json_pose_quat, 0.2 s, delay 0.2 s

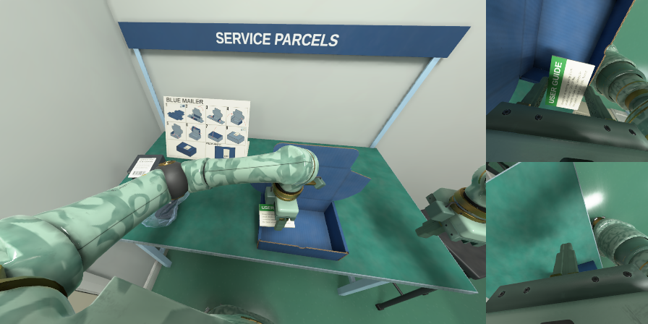R 438 -388 157, 0 -1 -100, -100 0 0, 0. L 393 -10 140, 0 3 -100, -97 -24 -1, 69. Base. Head 16 45. Camera 140 22 589, 68 20 -70, 28 -96 0
{"right": {"position": [0.438, -0.388, 0.157], "rotation": [0.001, 0.705, -0.709, 0.002], "gripper": 0.000}, "left": {"position": [0.393, -0.010, 0.140], "rotation": [0.011, -0.786, 0.618, 0.007], "gripper": 0.069}, "base": [0.000, 0.000, 0.000], "head": [0.280, 0.780]}

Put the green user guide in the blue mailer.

{"right": {"position": [0.438, -0.388, 0.156]}, "left": {"position": [0.417, -0.076, 0.147], "rotation": [0.008, -0.756, 0.654, 0.005], "gripper": 0.066}, "head": [0.278, 0.780]}
